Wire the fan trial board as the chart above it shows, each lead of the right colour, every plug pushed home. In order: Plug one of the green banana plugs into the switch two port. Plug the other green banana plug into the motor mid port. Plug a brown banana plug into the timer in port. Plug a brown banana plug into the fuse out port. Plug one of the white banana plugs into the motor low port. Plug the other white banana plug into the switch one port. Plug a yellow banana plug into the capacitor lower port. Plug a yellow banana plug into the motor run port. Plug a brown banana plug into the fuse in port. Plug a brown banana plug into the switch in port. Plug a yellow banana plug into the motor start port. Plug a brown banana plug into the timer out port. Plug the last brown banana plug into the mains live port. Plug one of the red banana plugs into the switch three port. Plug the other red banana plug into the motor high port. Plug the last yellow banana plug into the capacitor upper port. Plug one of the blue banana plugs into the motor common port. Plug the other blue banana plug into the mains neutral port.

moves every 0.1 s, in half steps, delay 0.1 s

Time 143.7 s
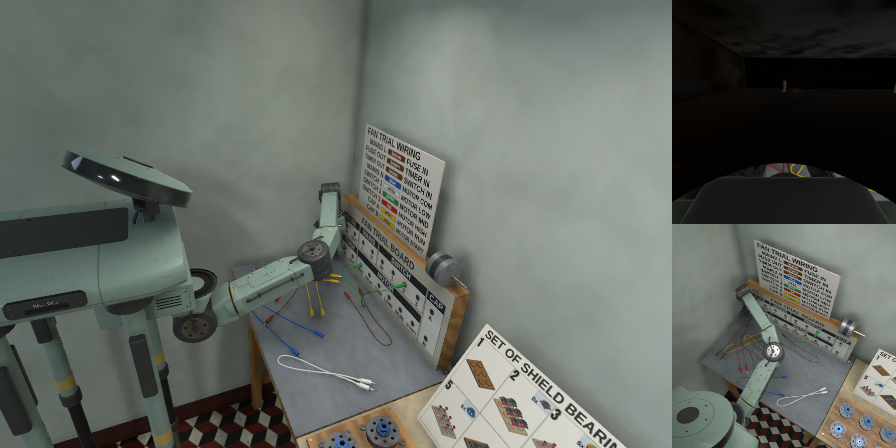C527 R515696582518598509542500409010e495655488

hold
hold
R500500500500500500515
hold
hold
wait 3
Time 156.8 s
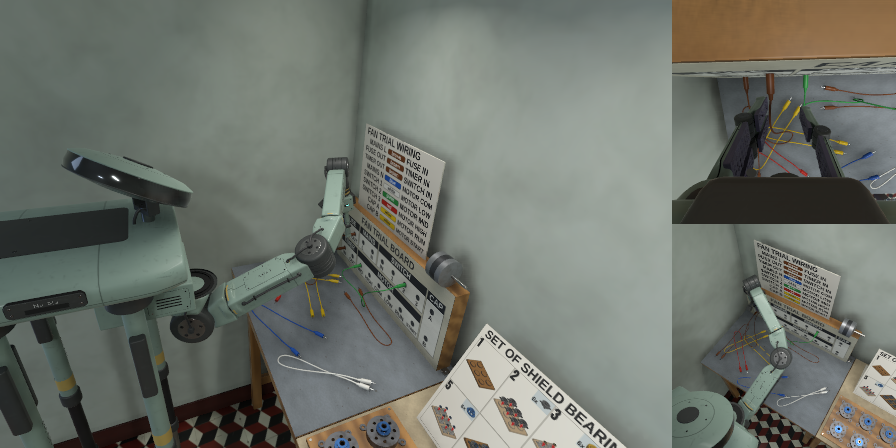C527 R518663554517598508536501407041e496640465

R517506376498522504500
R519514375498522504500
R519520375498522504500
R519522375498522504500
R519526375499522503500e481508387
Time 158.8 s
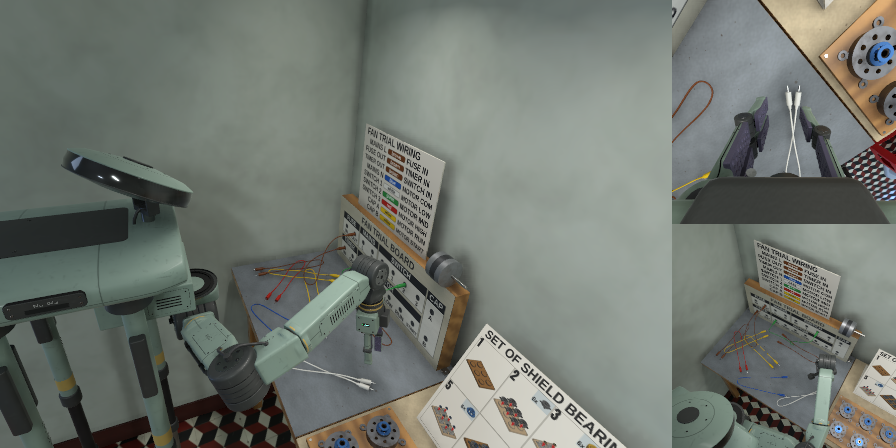C527 R536691433511599496465500406041e463654378

R501516497
hold
hold
hold
R509512504502494503485
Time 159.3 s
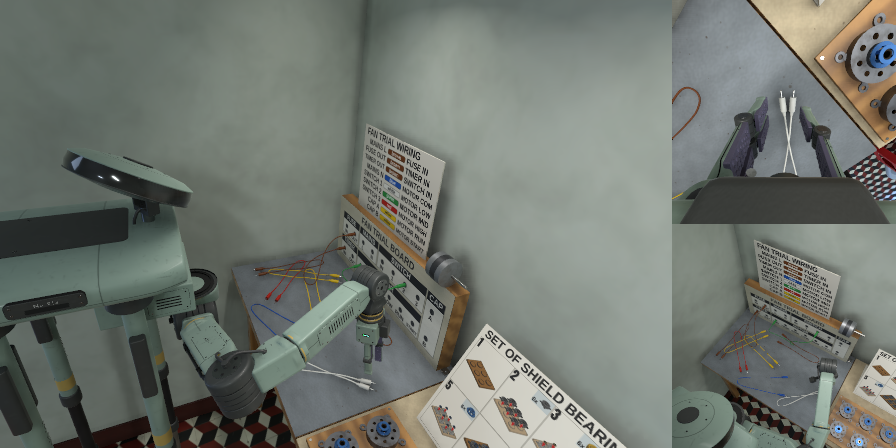C527 R536694432511599496465500406041e462655377

R518524506504486510500
R523538507505482511500
R525546506503480512500
R517552504503486508500
R508552502
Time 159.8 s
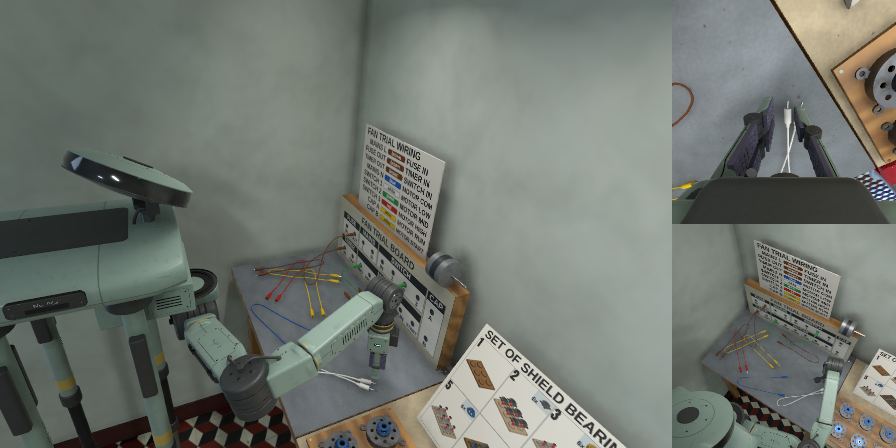C527 R541703433503600500478500402026e468660380

R500542500
R500530500
R499516498
R499506498
R497502492
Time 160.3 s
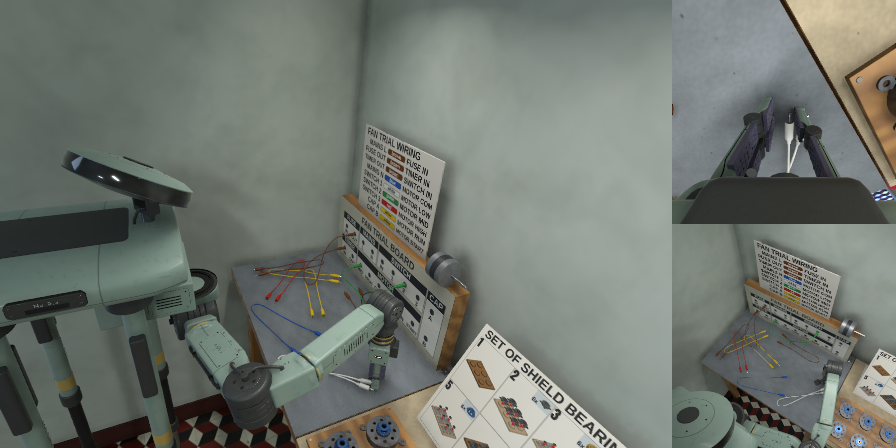C527 R541711433503600500479501402026e469665379

R498500489
R497500488
R496500490
R494500499
R493498507
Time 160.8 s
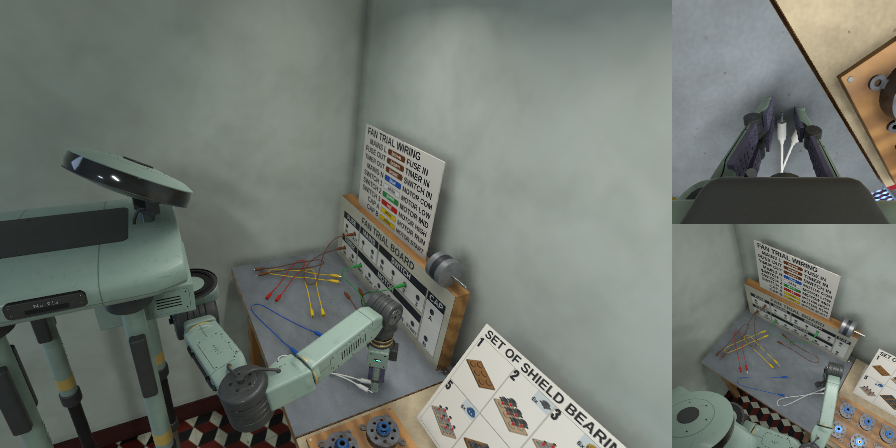C527 R540711431503600500479501402026e467665378

R487500510
R483500511
R478500509
R474500507
R473500505
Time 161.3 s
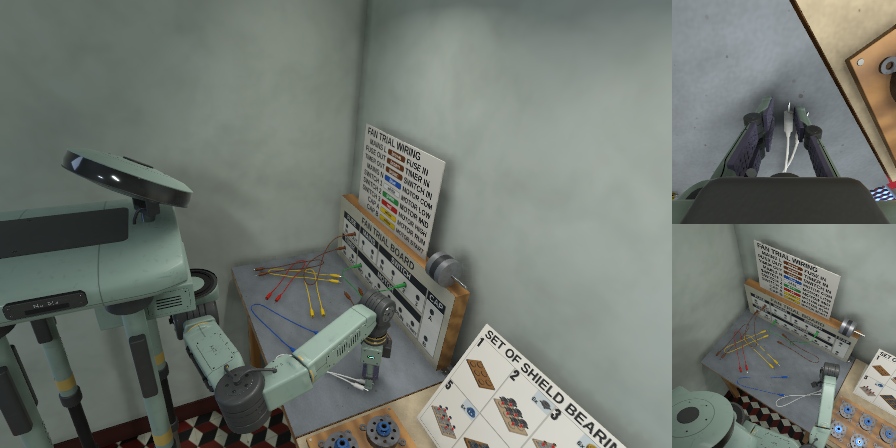C527 R536711433503600500479501402026e466665377

R477500505
R482500504
R488502503
R493502500
hold
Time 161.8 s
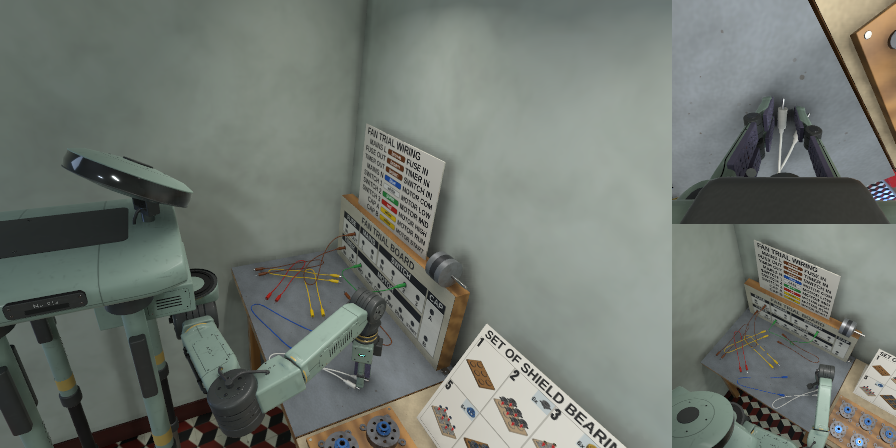C527 R531711434503600500479501402026e463665375

hold
hold
hold
hold
R502500503
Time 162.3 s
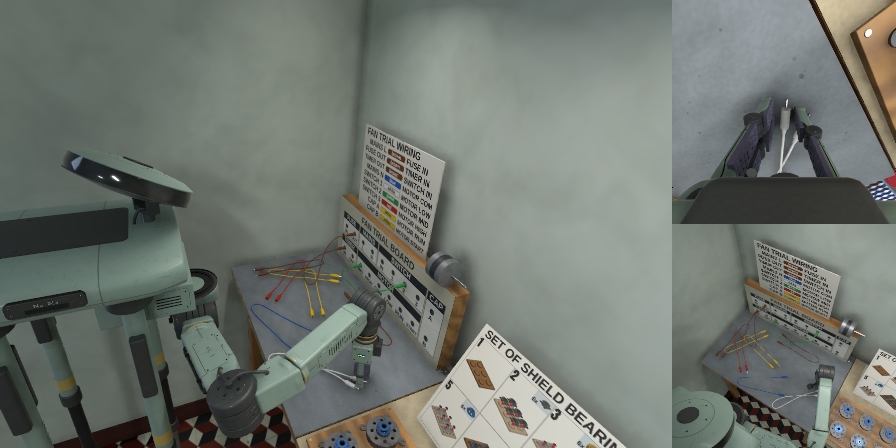C527 R531711434503600500479501402026e463665375

R504498507
R505498511
R502500511
R497500507
R493500500
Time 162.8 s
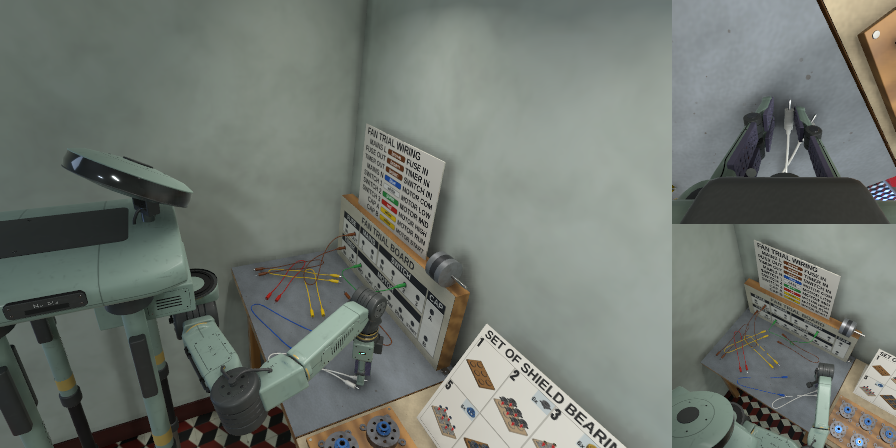C527 R531711437503600500479501402026e464665376

R486500500
R479500501
R476500503
R478500502
R485500502
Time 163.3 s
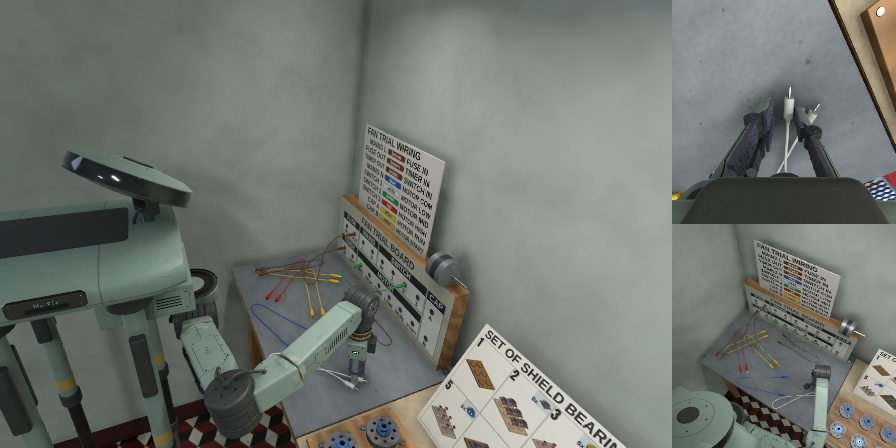C527 R527711437503600500479501402026e462665374

hold
R499502498
hold
R500500500
hold
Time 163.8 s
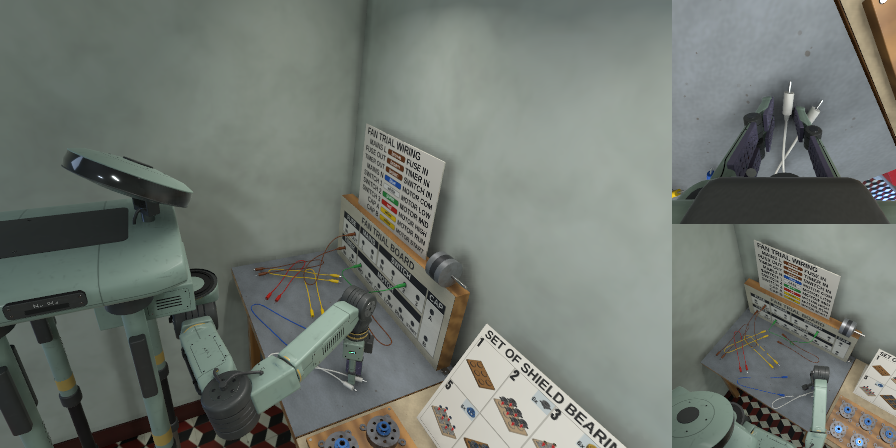C527 R525711437503600500479501402026e460665374

R500500500500498500474
hold
hold
hold
hold
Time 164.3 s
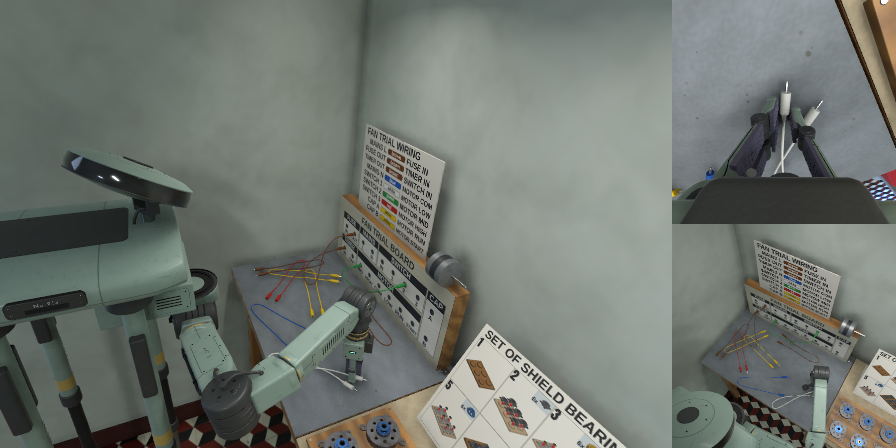C527 R525711437503600500480501402011e460665374

hold
hold
hold
hold
hold
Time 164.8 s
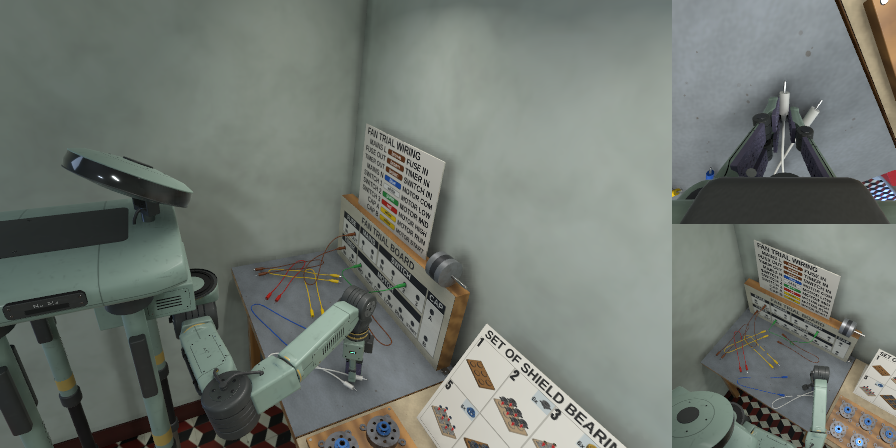C527 R525711437503600500480501402010e461665374

hold
R498482501
R498460504
R500434514500496500500e502434518
R504416528500490500500e508420528
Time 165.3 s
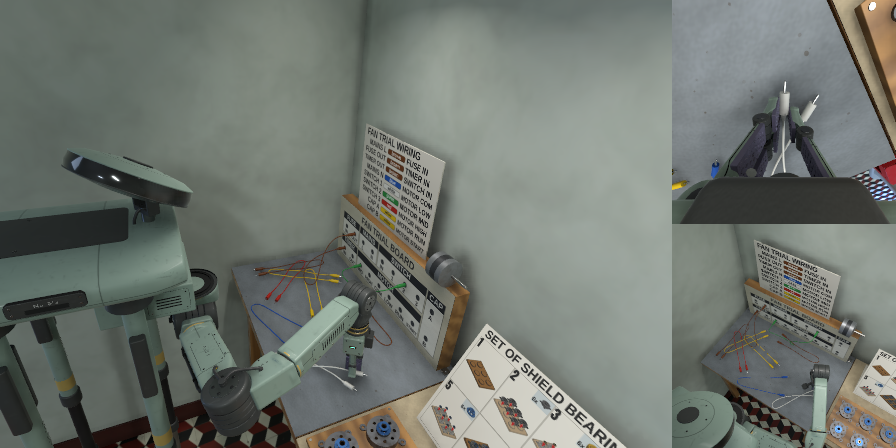C527 R525706437503600500480501402010e461663374

R513414558499482498500
R521424583500476496500
R528432598500472496500
R527434601500472496500
R526436599500472496500
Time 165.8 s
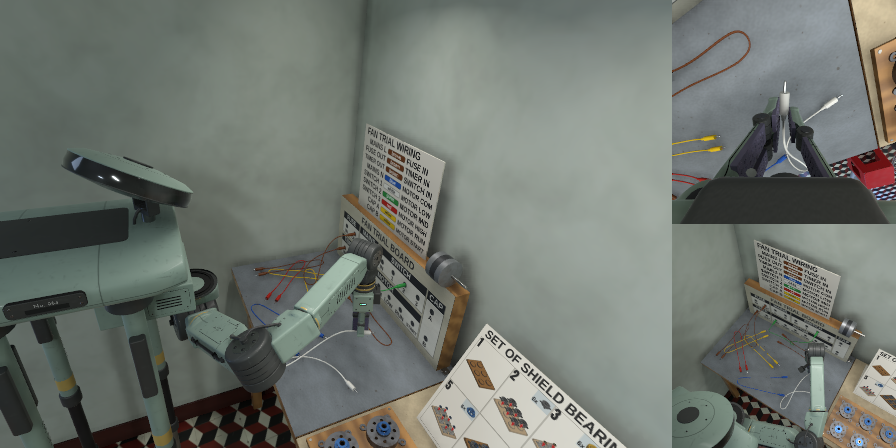C527 R530685457505600500499500400010e470648386

R528438598501472494500e558478577
R529438600501472494500e556482583
R529442600501472494500
R531446606501470494500
R530464604501470494500
